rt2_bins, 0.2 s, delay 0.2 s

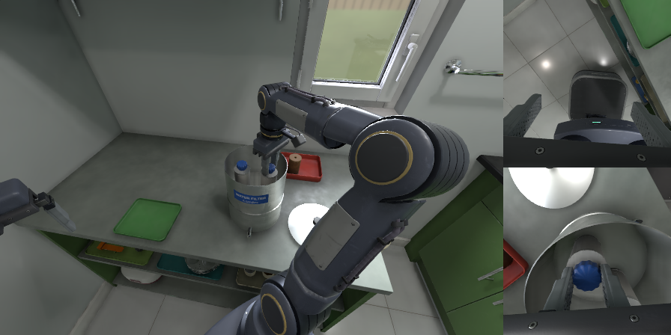R 337 -415 234, 0 0 -100, -8 100 0, 32. L 429 121 312, 0 0 -100, 0 -100 0, 110. Base. Head -43 42. Camera 33 -57 653, 55 -50 -67, -68 -74 0

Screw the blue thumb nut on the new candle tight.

0 128 128 128 128 128 127 153 128 128 128 128 128 128 0 128 128 128 128 128
